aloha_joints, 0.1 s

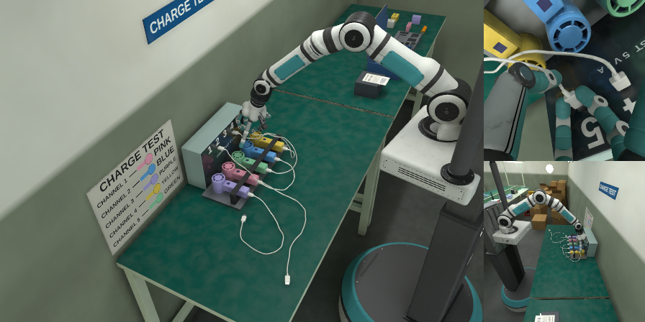R joints -15 52 81 -3 26 9, 755 181 131, 35 7 -93, 92 14 36, 23, tips 0 -18 146, 113 -36 129, 13 15 147, -13 15 147, -113 -37 129. Torso joints 759. Base. Camera -248 1257 1218, 53 -54 -65, -75 -65 -7
[-0.262, 0.906, 1.409, -0.056, 0.460, 0.152, 0.14, 0.000, -0.018, 0.146, 0.113, -0.036, 0.129, 0.013, 0.015, 0.147, -0.013, 0.015, 0.147, -0.113, -0.037, 0.129, 0.759, 0.000, 0.000, 0.000]

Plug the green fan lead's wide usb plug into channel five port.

[-0.261, 0.901, 1.405, -0.054, 0.456, 0.145, 0.13, 0.000, -0.019, 0.147, 0.113, -0.037, 0.129, -0.008, 0.017, 0.140, 0.007, 0.016, 0.141, -0.113, -0.037, 0.129, 0.759, 0.000, 0.000, 0.000]
